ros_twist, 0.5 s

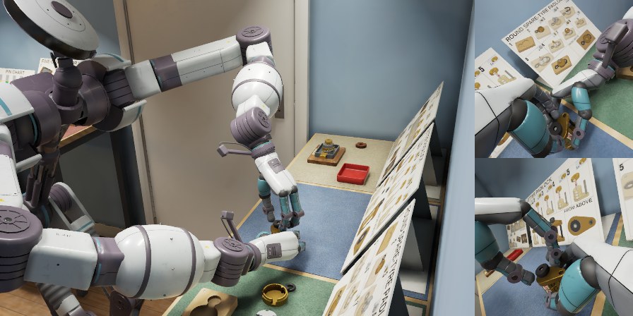R 709 127 34, -42 78 -46, 87 49 2, 29, tips 22 32 153, 30 81 154, 5 81 155. L 708 128 92, 2 -1 -100, -95 31 -3, 33, tips 22 -31 154, 33 -84 154, 9 -84 155. Camera 1203 -790 726, -51 76 -40, 84 54 -5

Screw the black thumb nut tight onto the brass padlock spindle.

right_twist: {linear: {x: 0.000, y: 0.000, z: 0.000}, angular: {x: 0.00, y: 0.00, z: 0.00}}
right_gripper: {position: 0.014}
right_thumb: {thumb_x: -0.003, thumb_y: -0.008, thumb_z: 0.004}
right_index: {index_x: -0.001, index_y: 0.007, index_z: 0.002}
right_middle: {middle_x: 0.001, middle_y: 0.005, middle_z: 0.000}
left_twist: {linear: {x: 0.000, y: 0.001, z: -0.002}, angular: {x: -0.01, y: -0.02, z: 1.87}}
left_gripper: {position: 0.033}
left_thumb: {thumb_x: 0.000, thumb_y: 0.000, thumb_z: 0.000}
left_index: {index_x: 0.000, index_y: 0.000, index_z: 0.000}
left_middle: {middle_x: 0.000, middle_y: 0.000, middle_z: 0.000}
